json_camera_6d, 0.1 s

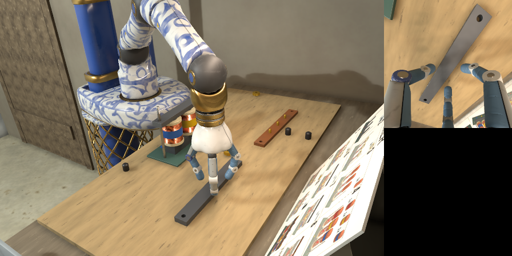R 51 117 748, 8 88 46, 83 19 -52, 57, tips 0 -37 146, 32 19 147, -32 18 147. Base. Camera 498, -9 -88 -46
{"arm": {"position": [0.051, 0.117, 0.748], "rotation": [0.548, -0.426, 0.720, 0.832, 0.191, -0.520], "gripper": 0.057, "thumb": [0.000, -0.037, 0.146], "index": [0.032, 0.019, 0.147], "middle": [-0.032, 0.018, 0.147]}, "base": [0.000, 0.000, 0.000]}

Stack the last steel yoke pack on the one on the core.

{"arm": {"position": [0.053, 0.131, 0.757], "rotation": [0.555, -0.424, 0.716, 0.827, 0.194, -0.527], "gripper": 0.058, "thumb": [0.000, -0.037, 0.146], "index": [0.032, 0.019, 0.147], "middle": [-0.032, 0.019, 0.147]}, "base": [0.000, 0.000, 0.000]}
